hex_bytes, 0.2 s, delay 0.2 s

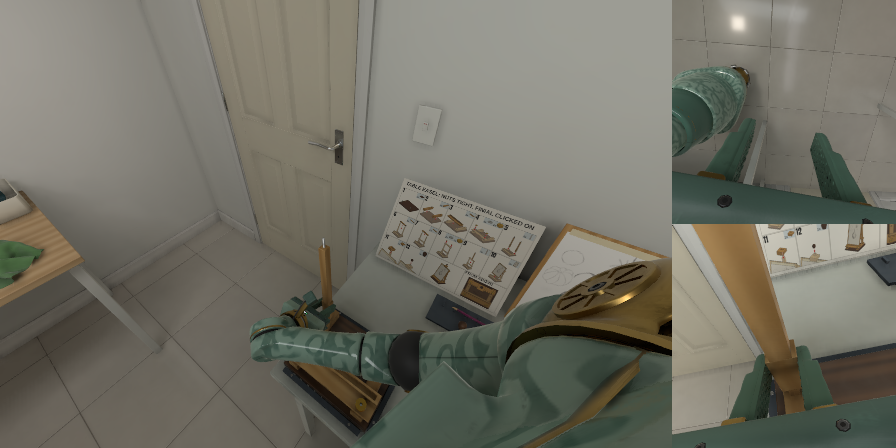R -26 648 392, 51 52 68, 81 -2 -59, 25. L -515 396 -47, 1 100 -1, -71 1 70, 54. Base. Head -35 42. Camera 764, 0 67 74, 100 0 0

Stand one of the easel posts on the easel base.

7C57FF824800800800FFD80080080080080080081D800800800800800
